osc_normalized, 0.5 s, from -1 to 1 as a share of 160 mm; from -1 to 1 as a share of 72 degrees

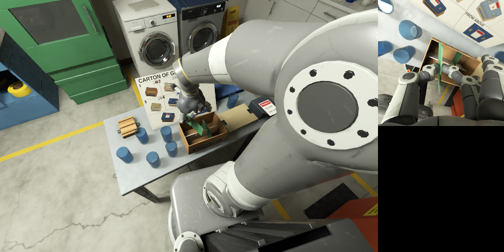R 405 33 200, 8 -5 -100, 50 -86 8, 0, tips 0 -13 175, 30 101 174, 0 8 177, -30 95 176. Base. Camera 8 140 772, 52 -13 -84, -24 -97 0

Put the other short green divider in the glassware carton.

[-0.028, -0.084, -0.048, -0.013, 0.019, -0.038, 1.00, 0.000, 0.000, 0.000, 0.000, 0.000, 0.000, 0.000, 0.000, 0.000, 0.000, 0.000, 0.000, 0.000, 0.000, 0.000]
